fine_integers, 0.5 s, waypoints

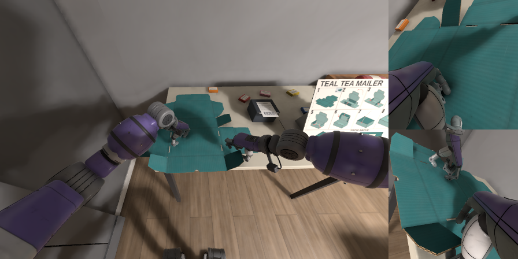R 448 -176 30, 9 10 -99, 68 73 13, 28, tips 16 17 106, 16 76 108, 6 44 75, -10 40 66. L 526 66 5, -18 13 -98, -80 56 22, 27, tips 17 -18 106, 16 -75 108, 6 -43 74, -10 -40 66. Base. Head 0 50. Camera 165 0 521, 64 0 -76, 0 -100 0
44767,-17566,2978,11304,28749,1902,2779,1599,1718,10646,1608,7641,10754,609,4353,7460,-988,4033,6612,52622,6618,516,13900,-26862,-2982,2651,1656,-1770,10627,1624,-7513,10752,605,-4328,7430,-997,-4018,6624,0,0,0,-6,8717

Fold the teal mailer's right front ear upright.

44647,-13418,6497,11626,29180,4718,2773,1579,1752,10568,1631,7607,10810,613,4407,7415,-1053,4023,6579,52527,6809,-133,13868,-26754,-3255,3161,1696,-1734,10591,1424,-8513,11052,607,-4318,7389,-1000,-4057,6564,14,9,2,-3,8717
